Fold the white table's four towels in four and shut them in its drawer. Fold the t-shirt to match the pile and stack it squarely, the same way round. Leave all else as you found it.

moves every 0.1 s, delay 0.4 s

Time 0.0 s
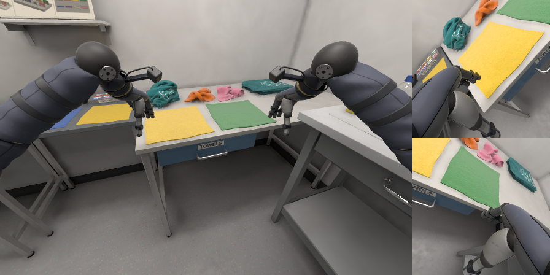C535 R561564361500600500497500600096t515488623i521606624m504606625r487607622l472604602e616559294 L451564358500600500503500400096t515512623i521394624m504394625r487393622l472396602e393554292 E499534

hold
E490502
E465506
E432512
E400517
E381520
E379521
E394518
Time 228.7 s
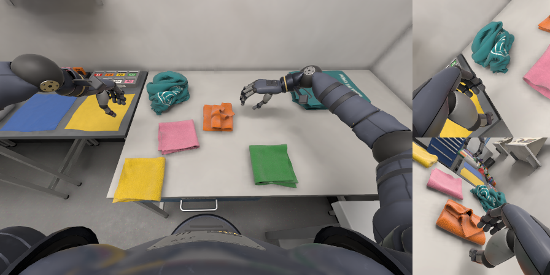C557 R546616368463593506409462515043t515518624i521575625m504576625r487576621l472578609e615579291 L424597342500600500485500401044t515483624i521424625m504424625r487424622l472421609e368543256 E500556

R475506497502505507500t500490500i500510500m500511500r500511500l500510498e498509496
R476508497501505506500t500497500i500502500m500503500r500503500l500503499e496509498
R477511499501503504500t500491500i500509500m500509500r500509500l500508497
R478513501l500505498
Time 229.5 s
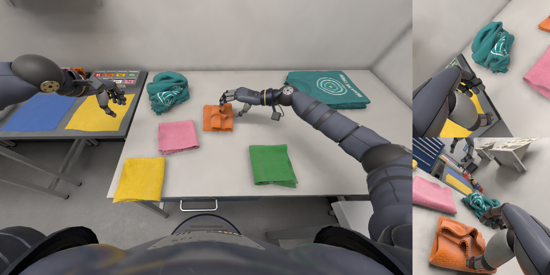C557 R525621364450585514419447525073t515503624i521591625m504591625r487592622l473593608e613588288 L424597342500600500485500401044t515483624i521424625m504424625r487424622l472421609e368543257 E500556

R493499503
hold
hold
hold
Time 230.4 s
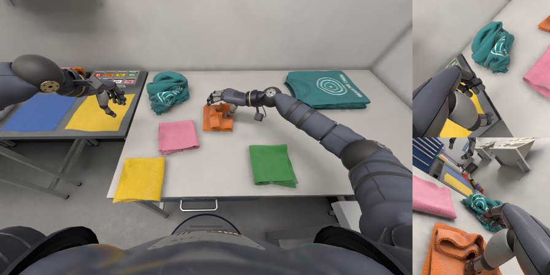C557 R514624367449585515419447524084t515498624i521596625m504596625r487597622l472597606e605591293 L424598342500600500485500401044t515483624i521424625m504424625r487424622l472421609e368543257 E500556

R493493505500499500500
R494491505e495493508
R494490505500498500500e495492508
R493491505500498500500
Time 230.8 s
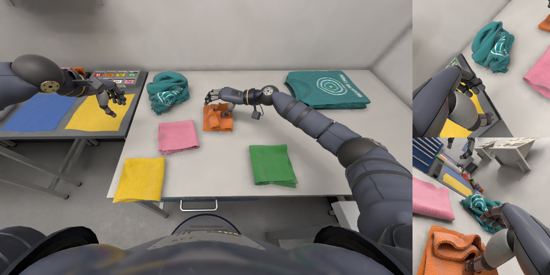C557 R511623369449585515419447524084t515498624i521596625m504596625r487597622l472597606e603590295 L424598342500600500485500401044t515483624i521424625m504424625r487424622l472421609e368543256 E500556

R492493504500498499500
R492493504500497499500
R491493505500497499500
R490494505500497499500
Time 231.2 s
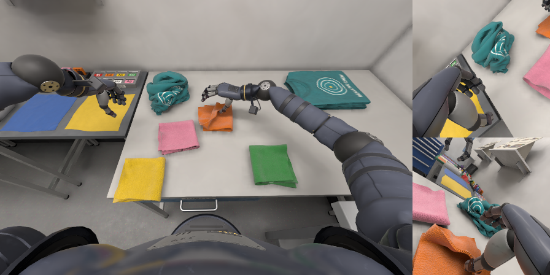C557 R508619371449585514418447523084t515498624i521596625m504596625r487597622l472597606e600588298 L424598342500600500485500401044t515483624i521424625m504424625r487424622l472421609e368543256 E500556

R490494505500497498500
R490496504500497498500
R489498504500497498500
R489501503499497498500
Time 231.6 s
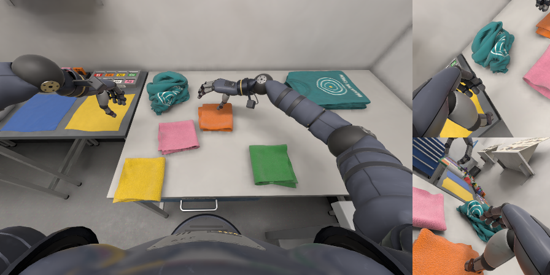C557 R504616373450586511417448520083t515498624i521596625m504596625r487597622l472597606e596586302 L424598342500600500485500401044t515483624i521424625m504424625r487424622l472421609e368543257 E500556

R489501503499497498500
R489501503500497498500
R488502503500498498500
R488503502500498498500
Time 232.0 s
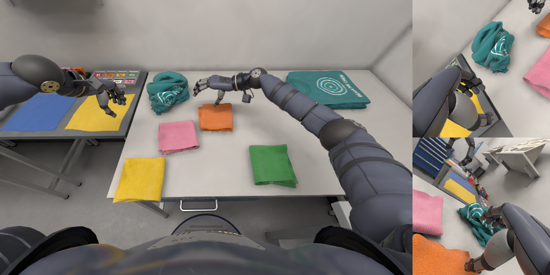C557 R500615374452587509414451516083t515498624i521596625m504596625r487597622l472597606e590584306 L424598342500600500485500401044t515483624i521424625m504424625r487424622l472421609e368543257 E500556

R489503503500497498500
R489503503500497498500
R489503501500498498500
R489504501500498498500
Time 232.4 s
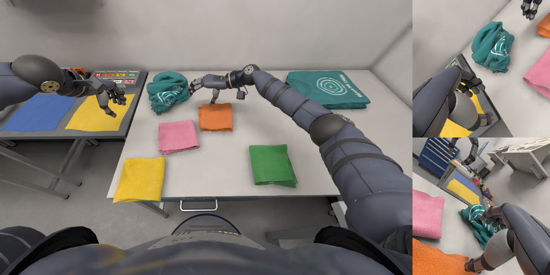C557 R495616376454588506412453513083t515498624i521596625m504596625r487597622l472597606e584583309 L424598342500600500485500401044t515483624i521424625m504424625r487424622l472421609e368543256 E500556

R490505501500497498500
R492504501
R495503501
R498501500500499500500
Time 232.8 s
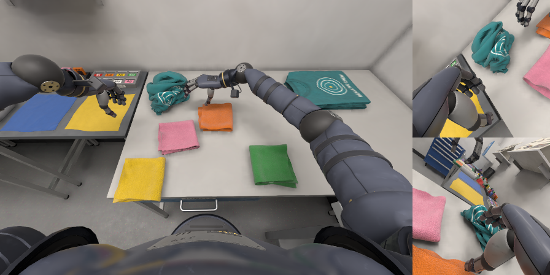C557 R490617376456590504411456509083t515498624i521596625m504596625r487597622l472597606e578582311 L424598342500600500485500401044t515483624i521424625m504424625r487424622l472421609e368543256 E500556

hold
hold
hold
R502499500499504498500e509495500
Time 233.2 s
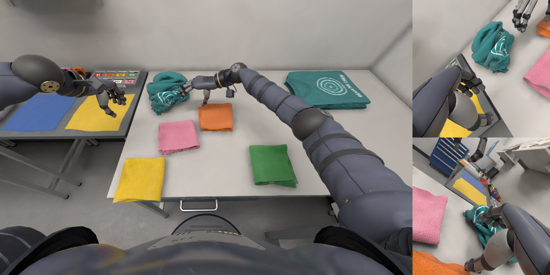C557 R486619377458591503410458507083t515498624i521596625m504596625r487597622l472597606e573582312 L424598342500600500485500401044t515483624i521424625m504424625r487424622l472421609e368543256 E500556

R505497499499508497500t500499500i500501500
R509495497498511496500
R511495496498513496500m500501500r500501500l500501500
R511496496498515495500
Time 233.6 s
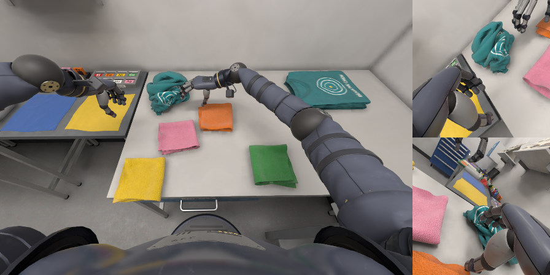C557 R486619377458591503409458507083t515498624i521596625m504596625r487597622l472597606e572582312 L424598342500600500485500401044t515483624i521424625m504424625r487424622l472421609e368543256 E500556

R510497496498515495500
R509497496498514495500m500501500
R510498496497514495500t500499500i500501500m500501500r500501500e514474501
R510498497497515495500e512470501
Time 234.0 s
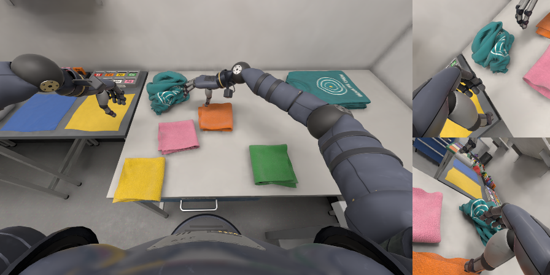C557 R490617376465593507410464524085t515497624i521597625m504596625r487597622l472598606e581578311 L424597342500600500485500401044t515483624i521424625m504424625r487424622l472421609e368543256 E500556

R510498497497515495500m500501500l499502499
R509499496497515495500
R508500496497515495500m500501500r500501500
R509500497497515495500l500503499
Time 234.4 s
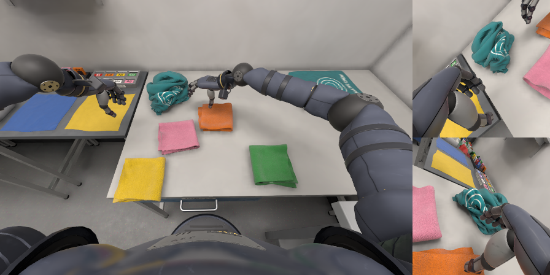C557 R495617375475596511415473545087t515496624i521598625m504597625r487598622l473597606e590569311 L424597342500600500485500401044t515483624i521424625m504424625r487424622l472421609e368543256 E500556

R510500497497515496500
R510500497497515497500
R510500496497515498500
R510502496497515498500
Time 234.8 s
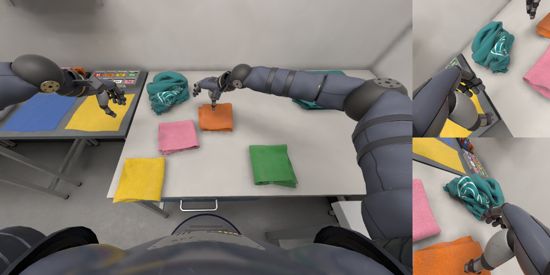C557 R499616373485598511425481564088t515496624i521598625m504598625r487599622l472596606e592560312 L424598342500600500485500401044t515483624i521424625m504424625r487424622l472421609e368543257 E500556

R511504496496515498500e502498499
R511505496496515498500
R510505496497516498500
R508507496497515498500
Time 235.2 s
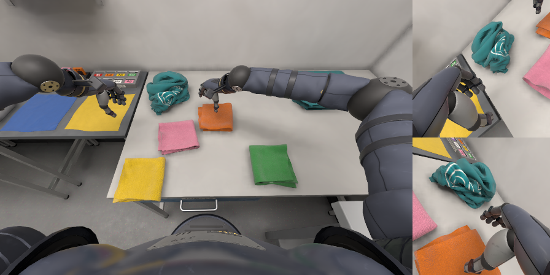C557 R504617372491599510441487580088t515496624i521598625m504598625r487599622l472599605e594559311 L424598342500600500485500401044t515483624i521424625m504424625r487424622l472421609e368543257 E500556

R508509497496515498500
R507510497496515498500
R505512498496515498500
R503516499497512499500e490505504
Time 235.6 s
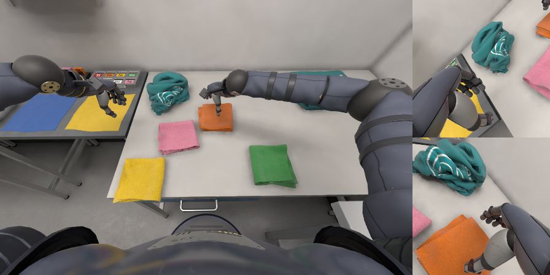C557 R509619370496600506462492592088t515496624i521598625m504598625r487599622l472599605e594559311 L424598342500600500485500401044t515483624i521424625m504424625r487424622l472421609e368543257 E500556

R501521500498509499500
R501523500499505499500
R501522499
R500514499
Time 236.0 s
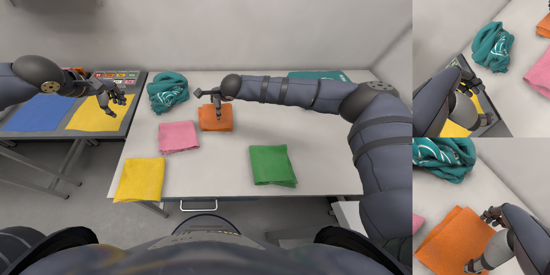C557 R512624369499600501483499599088t515496624i521598625m504598625r487599622l472599605e591562312 L424598342500600500485500401044t515483624i521424625m504424625r487424622l472421609e368543257 E500556

R500505500
hold
Rt501499500
Rt501501500i500499500r500496500l500499501
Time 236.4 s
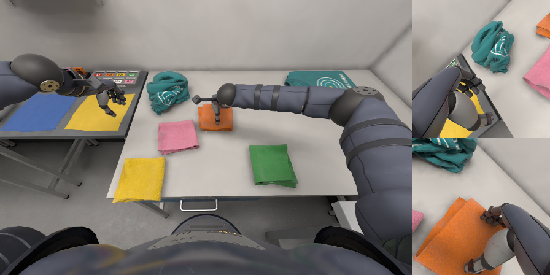C557 R512633369500600500489500599088t515496624i521598625m504599625r487599622l472599605e588565312 L424597342500600500485500401044t515483624i521424625m504424625r487424622l472421609e368543256 E500556

Rt501509501i500495501m500497500r500493500l500495502
Rt501517501i500491501m500495500
Rt501522501i499488501m500493500l500496502
Rt500518500i500489500m500493500r500497500l500499500
Rt500513499i500491500m500493500r500495500l500498501
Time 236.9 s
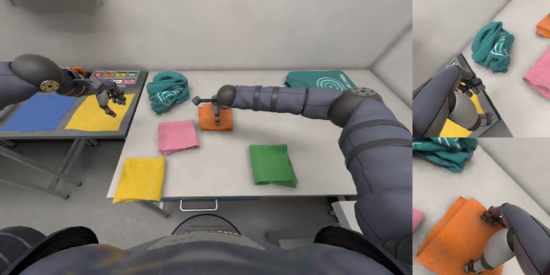C557 R512633369500600500489500599088t515495624i521598625m504598625r487598622l472599605e588566313 L424597342500600500485500401044t515483624i521424625m504424625r487424622l472421609e368543257 E500556

Rt500506498i500493499m500493500r500491500l500494501
Ri500493499m500491500r500489500l500490501
Rt500500499r500490500l499493500
Rt500497500i500499500m500497500r500496500
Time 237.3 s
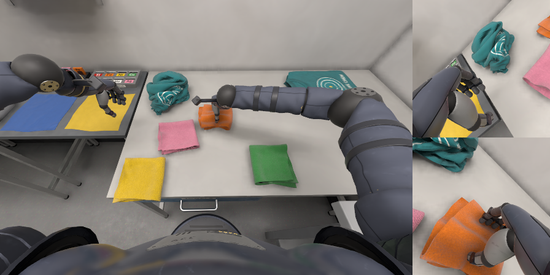C557 R512633369500600500489500599061t516514625i521588626m504592625r487592622l473592608e588566313 L424597342500600500485500401044t515483624i521424625m504424625r487424622l472421609e368543257 E500556

Rt500492500i500504500m500502500r500503500l500504500
Rt499488500i500507500m500504500r500508500l501506500
Rt499489500m500504500l501504500
Rt500491500i500505500m500503500
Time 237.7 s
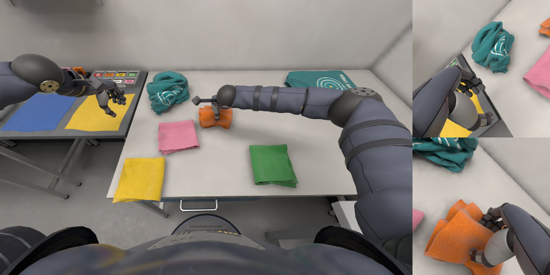C557 R512633369500600500489500599047t516519624i521580625m504583625r487581622l473582609e588566313 L424597342500600500485500401044t515483624i521424625m504424625r487424622l472421609e368543257 E500556

Ri500504500l500502500
Rt500497501m500501501
Rt500503501i500498501m500497501r500498500l500498500
Rt500511500i500495500m500498500r500494500l500494500
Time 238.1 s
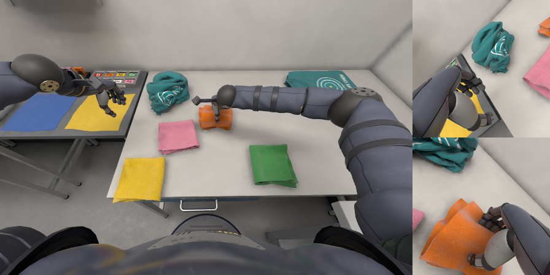C557 R512633369500600500489500599063t515508624i521585625m504586625r487586622l473587609e588566313 L424597342500600500485500401044t515483624i521424625m504424625r487424622l472421609e368543257 E500556

Rt501519499i500491500m500496499
Rt501523497i500489499m500495499
Rt501520497i500489499m500493499r500496500l500497500
Rt501512498i500490499m500492500r500493500l500494500
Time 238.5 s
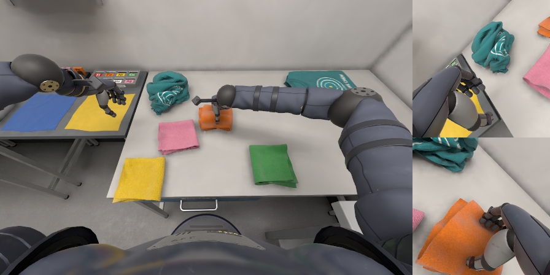C557 R512633369500600500489500599068t515505625i521588625m504587625r487587622l473589609e588566313 L424597342500600500485500401044t515483624i521424625m504424625r487424622l472421609e368543257 E500556

Rt500504500m500493500r500492500l500492500
Rt500499501r500492500l500492500
Rt500498501i500497500m500497500
Rt499497500i500499500r500498500l500498500
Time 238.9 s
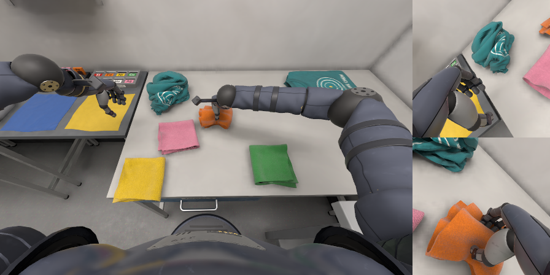C557 R512633369500600500489500599038t516526623i521577625m504582624r487581622l473583609e588566313 L424597342500600500485500401044t515483624i521424625m504424625r487424622l472421609e368543257 E500556

Rt499494501i500499501m500497501l500501500
Rt499500500m500500501r500498500l500499500
Rt500508499i500496500m500499500
Rt501516497i500493499m500497499l500498500
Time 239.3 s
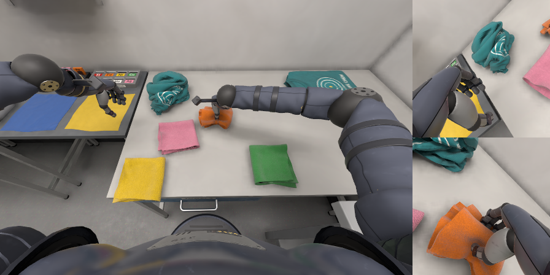C557 R512633369500600500489500599032t516527623i521573625m504576624r487572622l473574609e588566313 L424597342500600500485500401044t515483624i521424625m504424625r487424622l472421609e368543257 E500556

Rt501516496i500492498m500496499r500498500l500498500
Rt501516496i500491498m500495499r500497500l500498500
Rt501514496i500491498m500495499l500497500
Ri500491498r500497500
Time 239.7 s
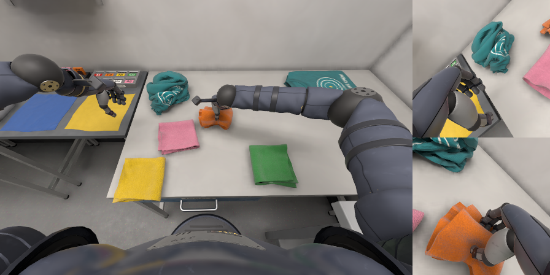C557 R512633369500600500489500599033t515525624i521572626m504575625r487571622l473573609e588566313 L424597342500600500485500401044t515483624i521424625m504424625r487424622l472421609e368543257 E500556

Rt501513496i500490498m500495499r500497500l500498500
Rl500498500
Ri500490498
Rt501513496i500490498r500497499
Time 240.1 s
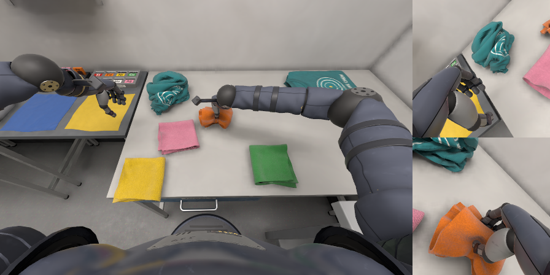C557 R512633369500600500489500599021t516534622i521569625m504572625r487569622l472570609e588566313 L424597342500600500485500401044t515483624i521424625m504424625r487424622l472421609e368543257 E500556

Rm500495499l500499500
Rt501514495i499489497
Rl500499500
Rl500499500
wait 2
R500491500
R500481500
R500471500e503484501
R501465499500499500500m500496499e504479501
R506462499500497500500r501498500e510478498
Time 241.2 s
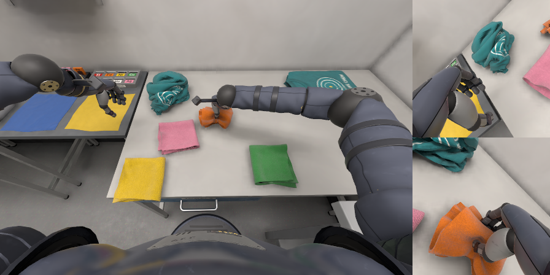C557 R512633369500600500489500599019t516534623i520568625m504570625r487566622l472566609e588566313 L424597342500600500485500401044t515483624i521424625m504424625r487424622l472421609e368543257 E500556

R512465498500494500500e517480494
R520466497500493500500
R525468495500493500500
R529470494499493500500
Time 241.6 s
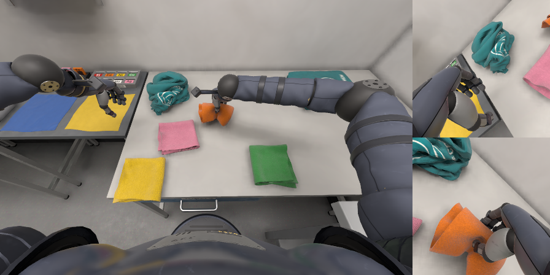C557 R512622369500600500489500599019t516535623i520568625m504569625r487566622l472566609e589560313 L424598342500600500485500401044t515483624i521424625m504424625r487424622l472421609e368543256 E500556

R530473494499492500500
R530475495500491500500
R530478494500491500500
R532479493500491500500
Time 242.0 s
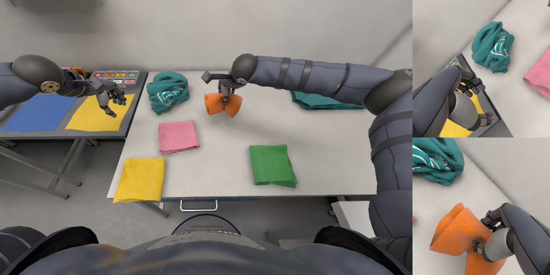C557 R520607367500600500479500598019t517535623i520568625m504568625r488565622l472566609e599552309 L424598342500600500485500401044t515483624i521424625m504424625r487424622l472421609e368543256 E500556

R532482493500491500500e524493477
R526487495499492500500e519495481
R519492496499495500500e512498487
R510496498500497500500
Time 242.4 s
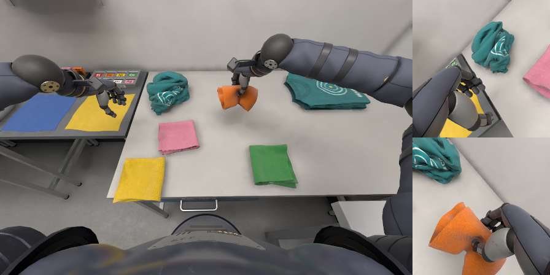C557 R535595365500600500465500594018t519535623i520568625m504568624r488565622l472566609e614548298 L424598342500600500485500401044t515483624i521424625m504424625r487424622l472421609e368543256 E500556

hold
hold
hold
hold
